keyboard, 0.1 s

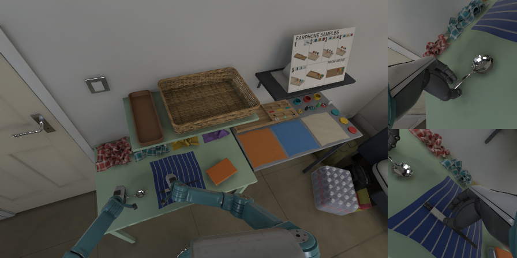R -60 1050 354, 0 100 0, -37 0 93, 25, tips 15 27 124, 21 66 125, 4 67 126. L -310 1077 297, 0 100 0, 30 0 -95, 24, tips 15 -27 124, 21 -66 125, 4 -66 125. Base. Camera 1095, 5 81 58, 100 -6 0

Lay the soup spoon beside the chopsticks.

R> d3 r1 s1 q1 thumb 0 -1 0 L> a1
